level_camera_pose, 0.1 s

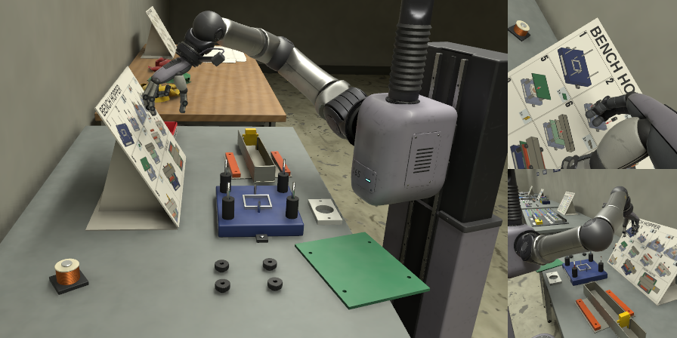R -182 302 1072, -1 100 1, -93 -1 -36, 52, tips 13 7 105, 20 72 106, 5 72 105, -8 34 55. Base. Camera 522, 1 38 92, 100 -4 0
R454575518499600501407499464052t500500500i500500500m500500500r500500500 B500500500

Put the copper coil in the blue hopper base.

R454575518499600501407499464053 B518550543
